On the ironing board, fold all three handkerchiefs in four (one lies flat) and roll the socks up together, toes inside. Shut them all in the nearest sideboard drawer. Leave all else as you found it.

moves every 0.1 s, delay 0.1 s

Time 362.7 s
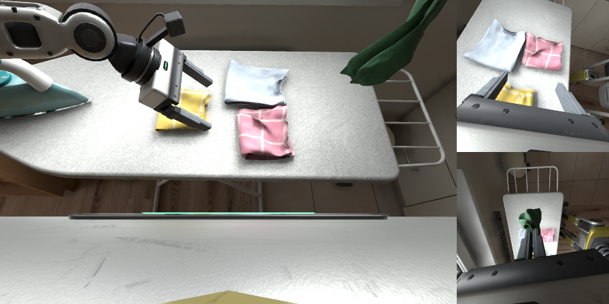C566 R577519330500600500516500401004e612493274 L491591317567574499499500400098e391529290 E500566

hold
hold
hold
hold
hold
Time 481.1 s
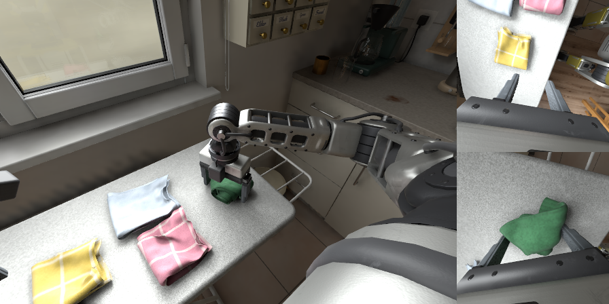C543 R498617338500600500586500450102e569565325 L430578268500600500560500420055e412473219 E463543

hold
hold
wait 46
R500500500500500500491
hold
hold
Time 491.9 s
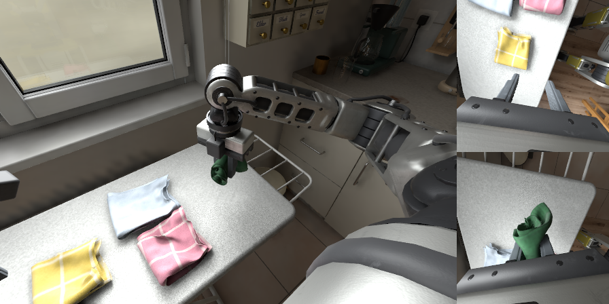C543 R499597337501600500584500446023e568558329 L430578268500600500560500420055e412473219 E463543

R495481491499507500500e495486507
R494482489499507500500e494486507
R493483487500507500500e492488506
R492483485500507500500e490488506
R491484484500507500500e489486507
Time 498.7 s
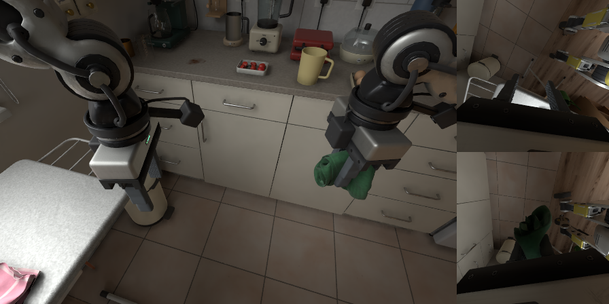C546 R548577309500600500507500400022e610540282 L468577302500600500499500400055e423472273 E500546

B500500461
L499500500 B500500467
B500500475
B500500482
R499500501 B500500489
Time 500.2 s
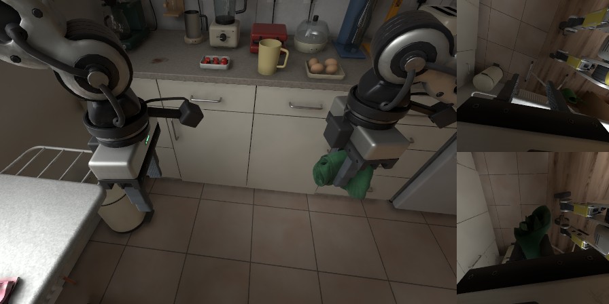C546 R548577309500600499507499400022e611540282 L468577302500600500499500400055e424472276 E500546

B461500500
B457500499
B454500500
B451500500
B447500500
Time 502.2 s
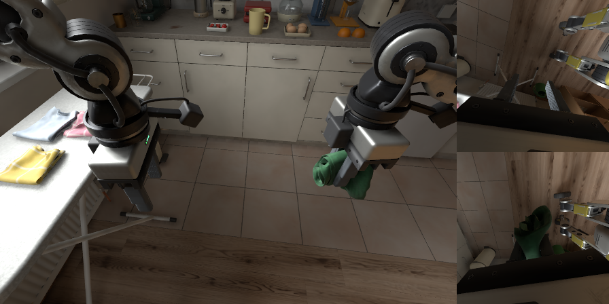C546 R548577309500600500507500400022e611540284 L468577302500600500499500400055e424472279 E500546

B423500500
B424500500
B425500500
L500500500 B426500499
B427500499
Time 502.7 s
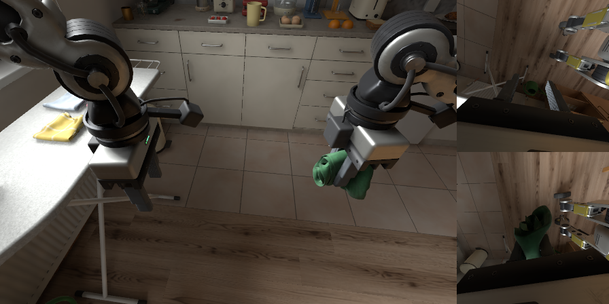C546 R548577309500600500507499400022e611540284 L468577302500600500499500400055e424472279 E500546

B428500500
B430500500
B431500500
B433500499
B436500500
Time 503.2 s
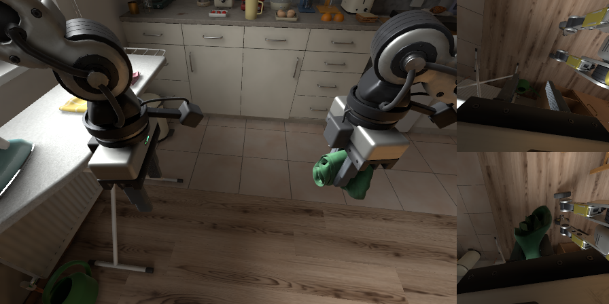C546 R548577309500600500507499400022e611540284 L468577302500600500499500400055e424472278 E500546

B439500500
B441500500
B443500499
B446500499
B450500500
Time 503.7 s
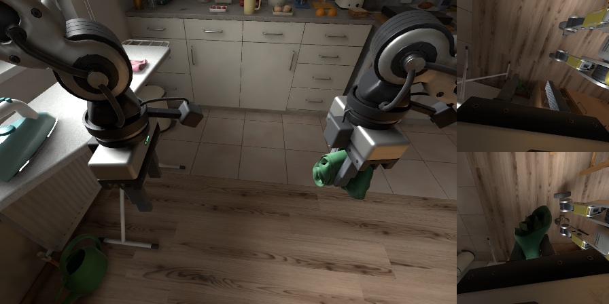C546 R548577309500600500507500400022e611540283 L468577302500600500499500400055e424472278 E500546

B453500500
B456500500
B460500500
B464500500
B467500500
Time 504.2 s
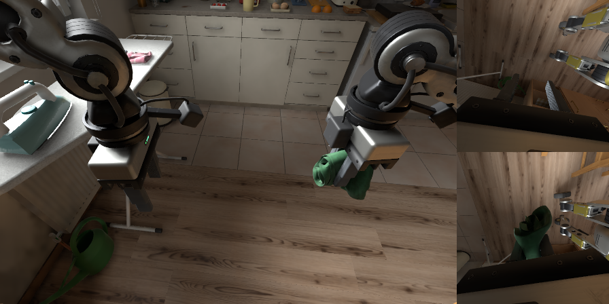C546 R548577309500600500507500400022e611540282 L468577302500600500499500400055e424472277 E500546

B471500500
B475500500
B480500500
B484500500
B488500500
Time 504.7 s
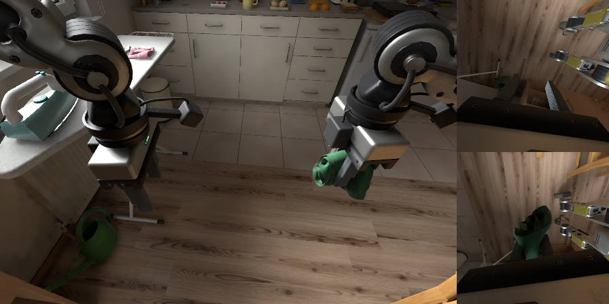C546 R548577309500600500507500400022e611540281 L468577302500600500499500400055e424472276 E500546

B491500500
hold
B499500502
B500500507
B500500515
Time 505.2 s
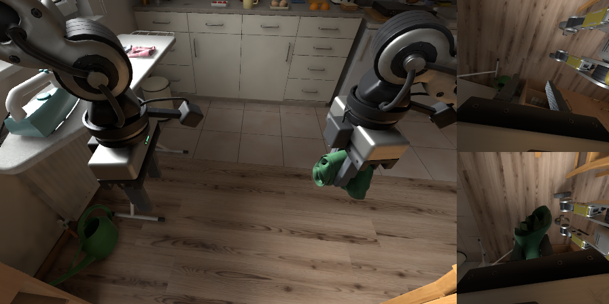C546 R548577309500600500507500400022e611540280 L468577302500600500499500400055e424472275 E500546

B500500523
R499500500500499500500 L499500500 B500500530
B500500537
B500500544
B500500550
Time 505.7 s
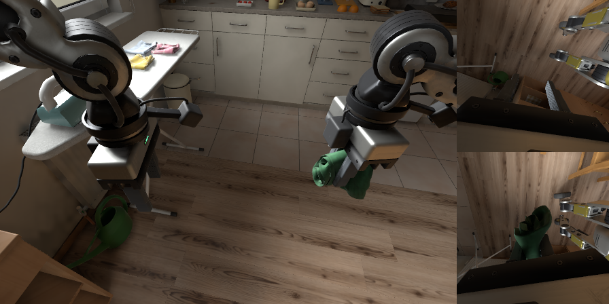C546 R548577309500600499508499400022e612540278 L468577302500600500499500400055e424472276 E500546

B500500555
B500500561
L499500499 B500500566
B500500570
B500500574
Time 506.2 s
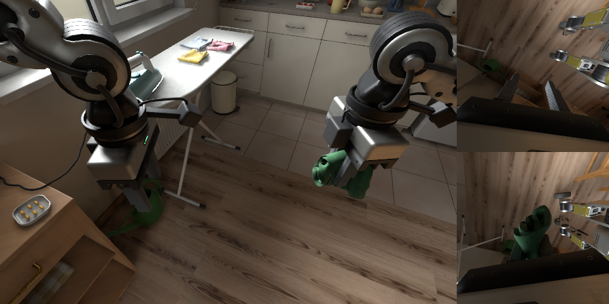C546 R548577309500600499508499400022e612540277 L467577302500600500499500400055e425472277 E500546

B500500578
R499500500 B500500581
B500500582
B500500584
B500500585
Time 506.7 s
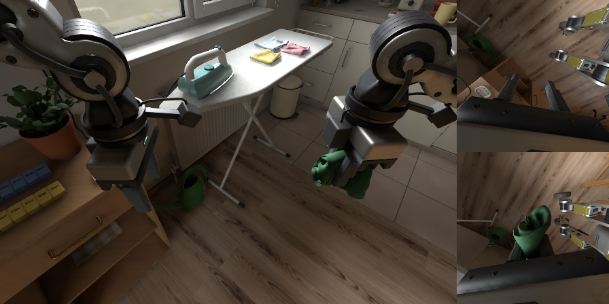C546 R547577309500600499508499400022e613540277 L467577302500600500499500400055e425472277 E500546

B500500585
B500500584
B500500583
B500500582
B500500579
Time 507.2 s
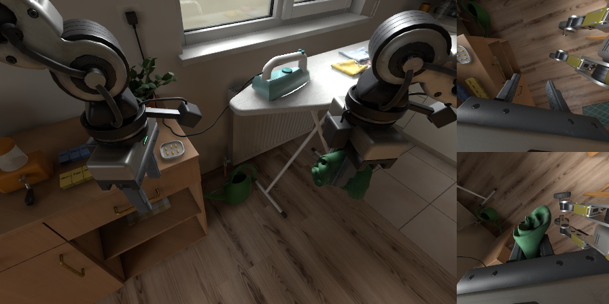C546 R547577309500600499508499400022e613540277 L467577302500600500499500400055e425472277 E500546

B500500576
B500500572
B500500568
B500500564
B500500559
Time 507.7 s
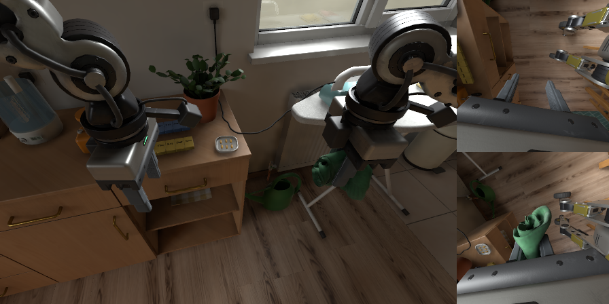C546 R547577309500600499508499400022e612540278 L467577302500600500499500400055e425472276 E500546

B500500553
R501499500 B500500546
B500500540
R501500500 L501500501 B500500534
B500500527
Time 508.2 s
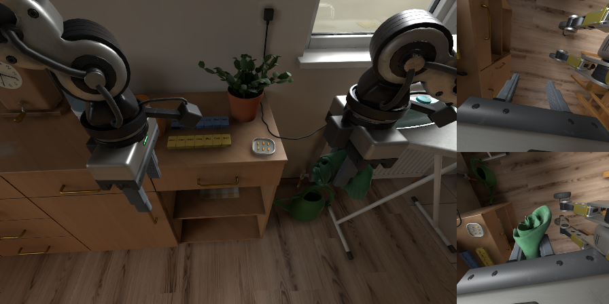C546 R548577309500600499508499400022e612540279 L467577302500600500499500400055e424472275 E500546

B500500519
B500500512
R501500499
hold
hold
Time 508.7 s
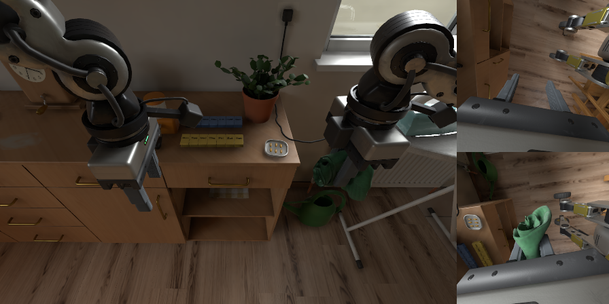C546 R548577309500600500508499400022e611540280 L468577302500600500499500400055e423472275 E500546

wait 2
R500501500 L500501500
R500506500e500506500 L500506500e500506500
R500512500e500512500 L500512500e500512500
R500517500e500518500 L500518500e500518500
R500522500e500521500 L500522500e501521501
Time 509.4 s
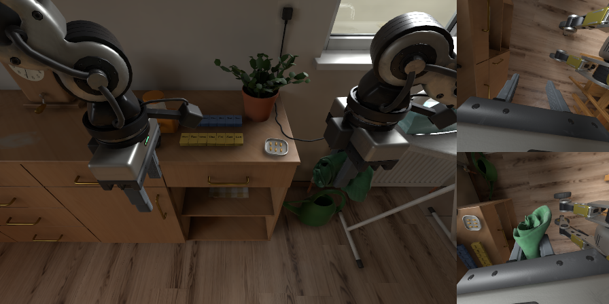C546 R548577309500600500508499400022e611540280 L468577302500600500499500400055e424472275 E500546

R500527500e500524499 L500527500e502523503
R500525500e500523499 L500524500e501522502
R500521500e500521500 L500521500e500520500
R500519500e500520500 L500520500e500520499
R500520500e500520500 L500521500e500521499
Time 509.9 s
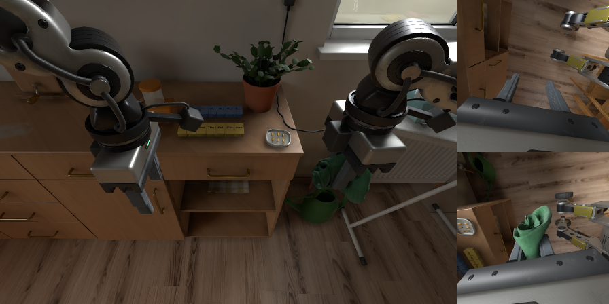C546 R548579309500600500508499400022e611541280 L468579302500600500499500400055e424472276 E500546

R500521500e500521500 L500521500e499521499
R500521500e500521500 L500520500e499521500
R500521500e500521500 L500520500e500520500
R500521500e500521500 L500521500e500520500
R500520500e500520500 L500520500e500521500
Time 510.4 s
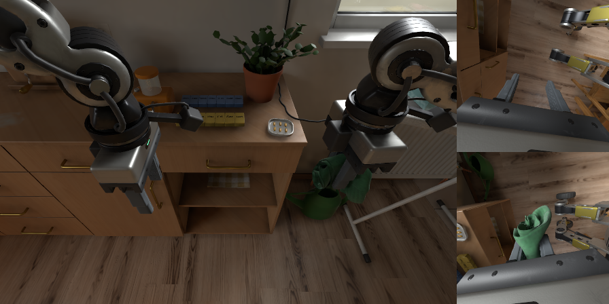C546 R548579309500600500508500400022e611540280 L468579302500600500499500400055e424472276 E500546

R500520500e500520500 L500520500e500521500
R500520500e500521500 L500521500e500521500
R500521500e500521500 L500521500e500521500
R500520500e500520500 L500519500e499520499
R500516500e500518501 L500515500e498519497
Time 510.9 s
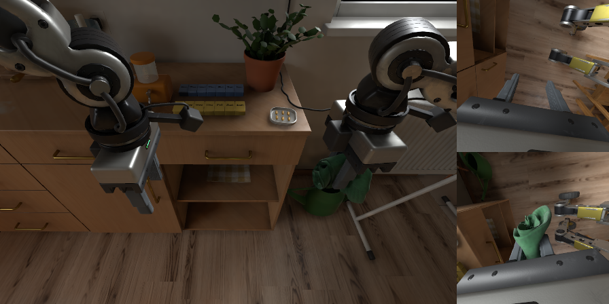C546 R548579309500600499508499400022e611540280 L468579302500600500499500400055e424472276 E500546

R500510500e499514501 L500510500e497515496
hold
hold
hold
hold
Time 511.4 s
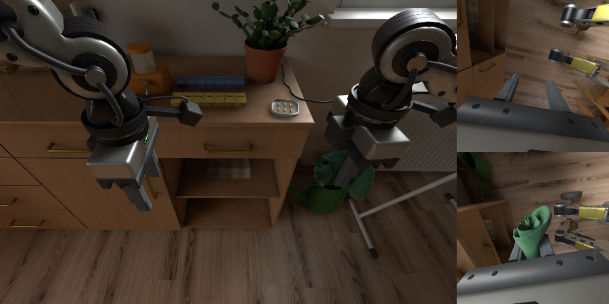C546 R548577309500600500508500400022e611540280 L468576302500600500499500400055e423472274 E500546

hold
L500501500
L503502500500501499500
L509503499499503496500
L516505497499506491500e496506506
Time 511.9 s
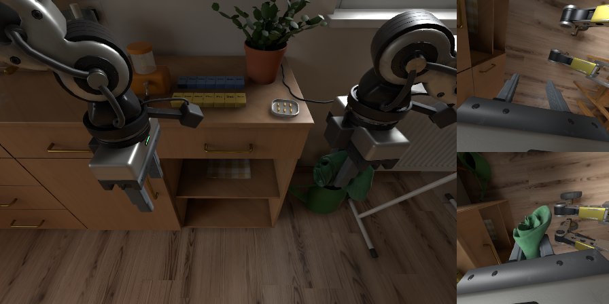C546 R548577309500600500508500400022e611540280 L469577302501600500498500400055e423472275 E500546

L524507496499508487500e495509509
L532508495499510483500e494513512
L540506495499511479500e491517515
L545503496501512476500e489521517
L548500498504511473500e488524517
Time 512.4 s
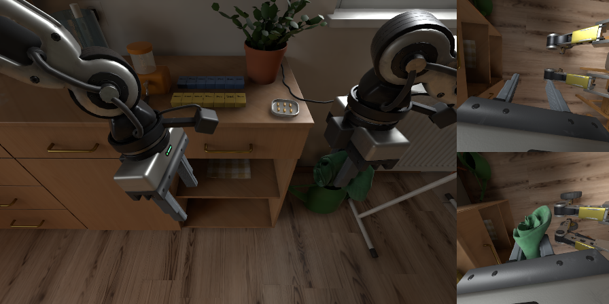C546 R548577309500600499508499400022e611540280 L483580300526596496483500401055e421478281 E500546

L549495502507509470500e486527517
L548490507510507469500e484532518
L543486514514503469500e484535517
L536484521517498471500
L526483529520492475500e483539512
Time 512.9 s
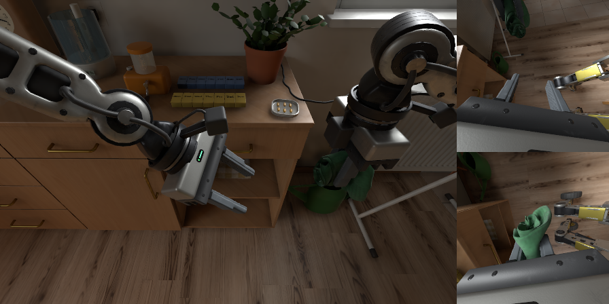C546 R548577309500600500508500400022e611540280 L510576303575566504477531408055e414493290 E500546

L514485536521487479500e482541509
L500490542522483485500e482542506
L488496544522479491500e484542504
L475505544520476498500e483541500
L464513541518474505500e484540497
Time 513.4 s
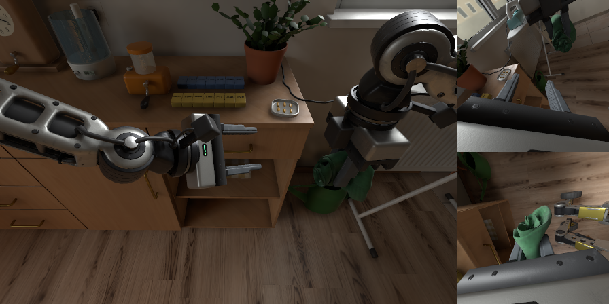C546 R548577309500600500508500400022e611540280 L512572324582534546514566427055e406514295 E500546

L456520536514473511500e485537495
L450525528510474516500e488533494
L447529520507476519500e489530492
L447530512504479521500e490527491
L449530505501482521500e490524490
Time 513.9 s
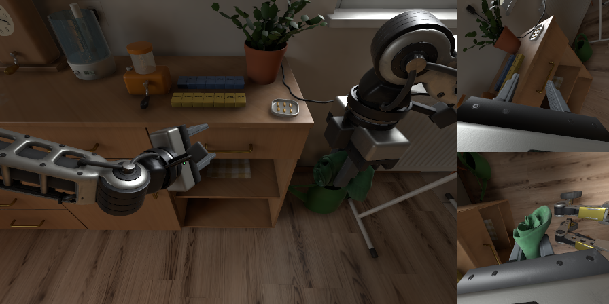C546 R548577309500600500508500400022e611540280 L486584340542537583521585452055e398533292 E500546

L453528499498485520500e492521490
L459523496497487519500e494516492
L466518495497490516500e496513493
L474514494497493512500e497510494
L482510495497495508500e498507496
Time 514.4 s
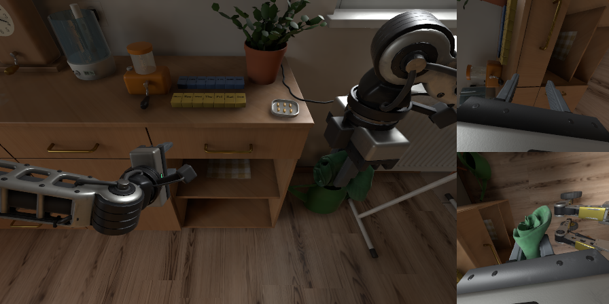C546 R548577309500600500508500400022e611540280 L464596339507548587503588452055e394542287 E500546

L491505498498497504500
hold
L500500500
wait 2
L504500500
L508500501500500500497
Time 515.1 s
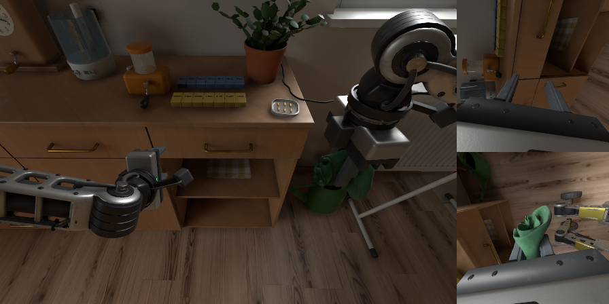C546 R548577309500600500508500400022e611540280 L461598338501550586500587450055e393544285 E500546

L514501502501500501500
L519502502
L524503503501500500500
L526504505501500500495
L527505506
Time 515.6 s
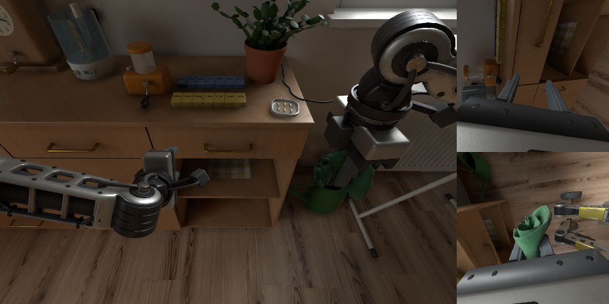C546 R548577309500600500508500400022e611540280 L469599339501549587499587451052e401547291 E500546

L526506507501500500500e527507514
L525507507
L525507508501501500496
L524507509502501500500
L524507510
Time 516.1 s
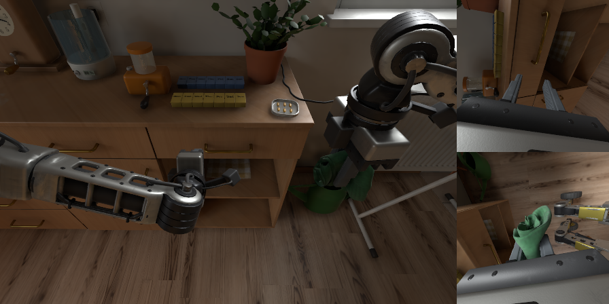C546 R548577309500600500508500400022e611540280 L483602342501548588499588452043e414552298 E500546

L523509511502500500500
L522510512503500500497
L519511511
L516509510502500499500
L511507508e513502502
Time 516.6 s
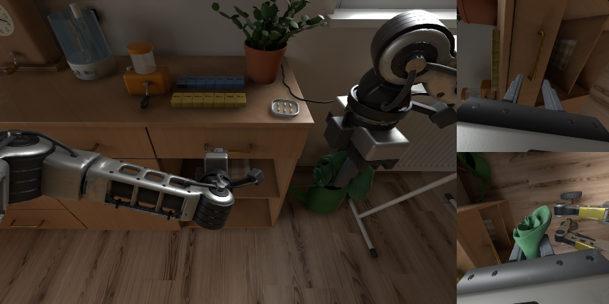C546 R548577309500600500508499400022e611540280 L495607348501544590499590456040e427557300 E500546

L507505505501500500500
hold
hold
hold
L500501502
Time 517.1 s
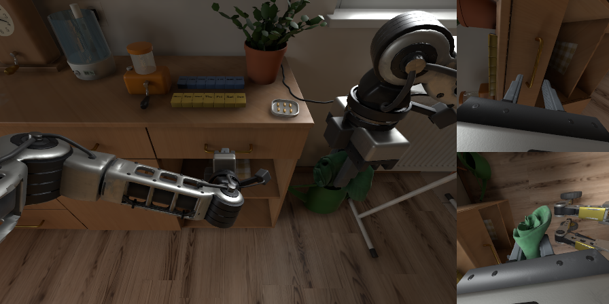C546 R548577309500600500508499400022e611540280 L498610351501542591499591458040e431559300 E500546

L500502504500501500497
L501505507
L501507510501500500500
L502509512
L502510514
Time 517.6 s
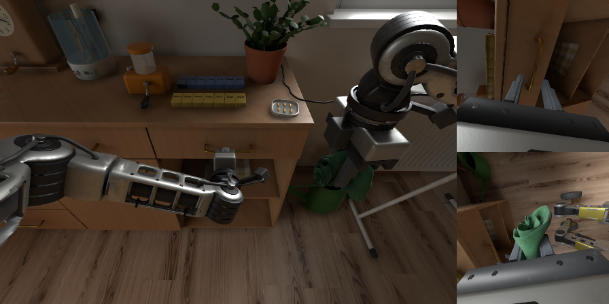C546 R548577309500600500508499400022e611540280 L499612354501541591499591459037e432559300 E500546

L502509515
L501509515501500499497
L500508515
L500508515500501500500
L501506514
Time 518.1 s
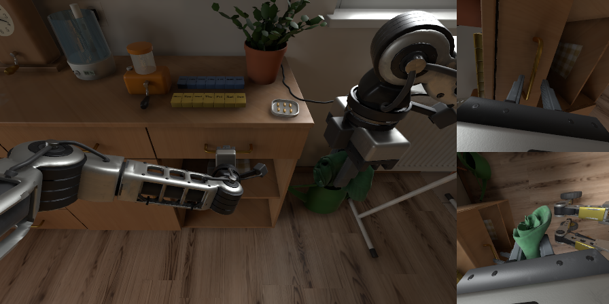C546 R548577309500600500508499400022e611540280 L499617362502540591500591460034e435562300 E500546

L500505512
L500503509
L500502506
hold
hold
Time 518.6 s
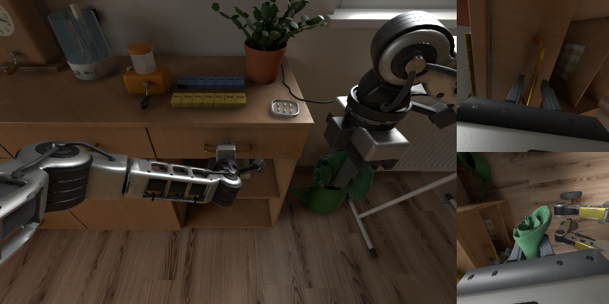C546 R548577309500600500508500400022e611540280 L499619368502541591499591459034e437562300 E500546

hold
L500500500500500500497
hold
L500500500500500500491
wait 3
L500500500500500500492
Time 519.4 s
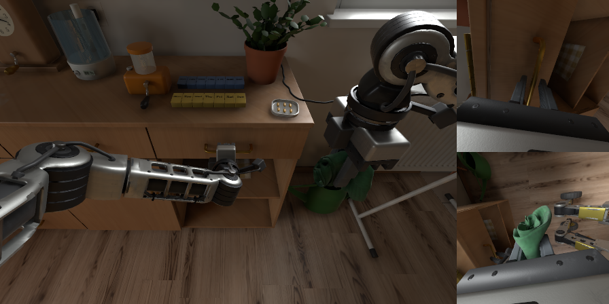C546 R548577309500600500508499400022e611540280 L500619368502541591499591459025e437562300 E500546

hold
hold
hold
L500500500500500500492
hold
hold
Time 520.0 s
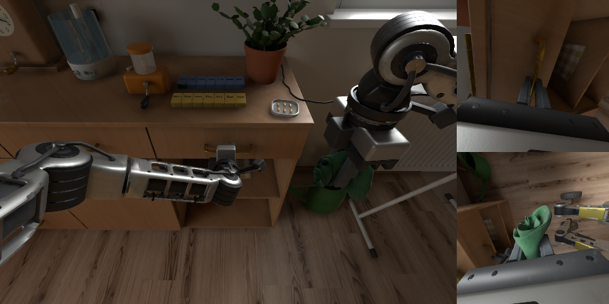C546 R548577309500600500508499400022e611540280 L500619368502541591499591459010e437562300 E500546

hold
L500501500500500500496
hold
L500501500500500500495
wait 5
L500501499
L500501497
L500501494
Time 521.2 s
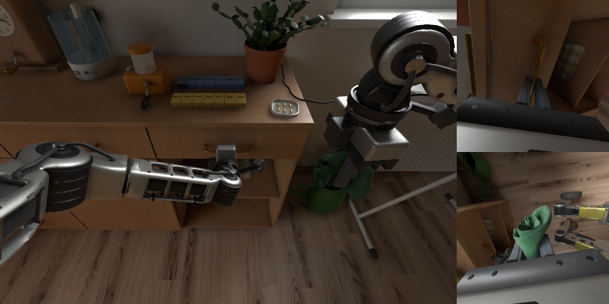C546 R548577309500600500508499400022e611540280 L500619368502541591499591459010e437562300 E500546

L500501489
L500501485
L500501483
L500501482
L500501482
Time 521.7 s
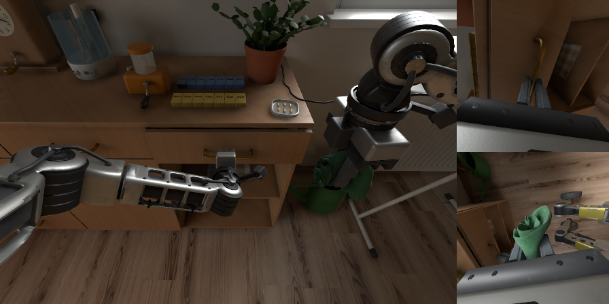C546 R548577309500600500508499400022e611540280 L499619361502540591500591460010e435563299 E500546

L500501482
L500501482
L500501482
L500501482
L500501482
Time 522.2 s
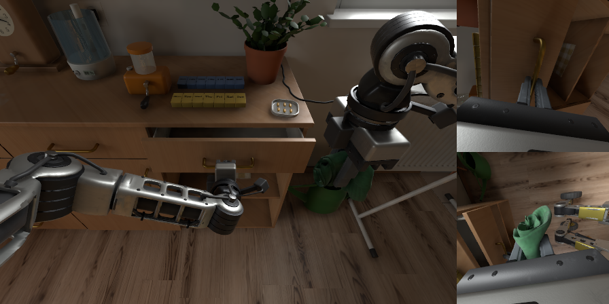C546 R548577309500600500508499400022e611540280 L499619352502540591500591460010e433565298 E500546

L500501482
L500501482
L500501482
L500501481
L500501481
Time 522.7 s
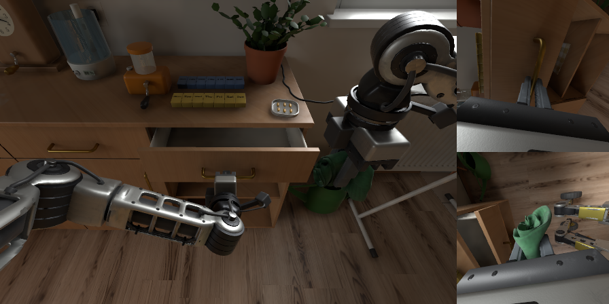C546 R548577309500600499508499400022e611540280 L499619342502540591500591460010e432568296 E500546

L500501482
L500501482
L500501482
L500501482500500501500
L500501482
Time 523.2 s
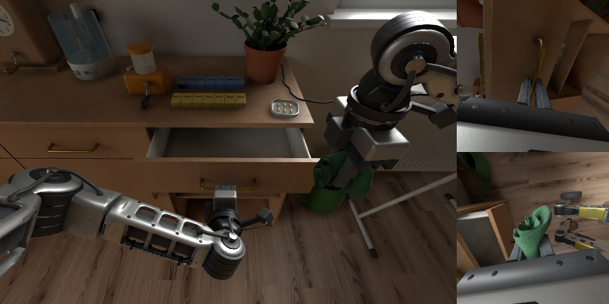C546 R548577309500600499508499400022e611540280 L499619333502540591500592460010e431570294 E500546

L500501481
L500501481
L500501481
L500501482
L500501482
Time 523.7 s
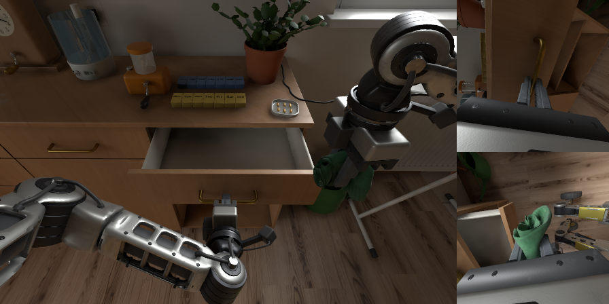C546 R548577309500600500508499400022e611540280 L499619323502540592499592460010e432574292 E500546

L500501483
L500501484
L500501487
L500501491
L500501495
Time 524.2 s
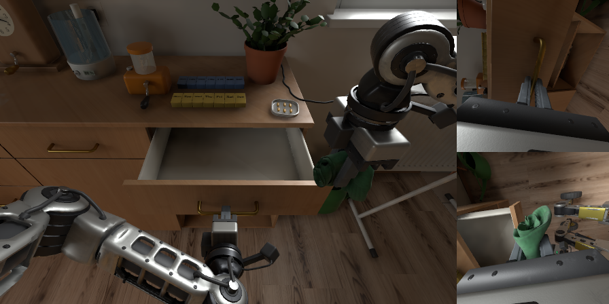C546 R548577309500600500508499400022e611540280 L499619316502540592499592460010e433576290 E500546

hold
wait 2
L500501498499500501500
L500501497498500501500
L500501495496500501500
L500501494495500501500
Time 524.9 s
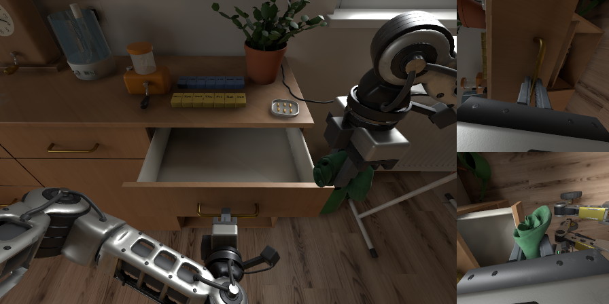C546 R548577309500600500508499400022e611540280 L499619315502541591499591459010e433577290 E500546

L500501493496500500500
L500501493496500500500
L500501493495500501500
L500501493495500501500
L500501493495500501500
